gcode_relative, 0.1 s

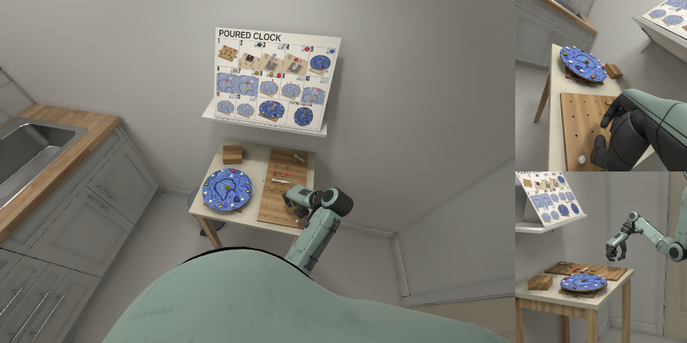R 419 -274 65, 1 0 -100, 95 32 1, 7, tips 22 38 129, 24 75 131, 8 53 89, -13 49 79. Base. Head -17 53. Camera 101 -22 822, 58 -18 -80, -30 -96 0

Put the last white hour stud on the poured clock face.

G91 G1 X-7.5 Y-4.1 Z-6.7 A0.0 B0.0 C0.0 S6.3
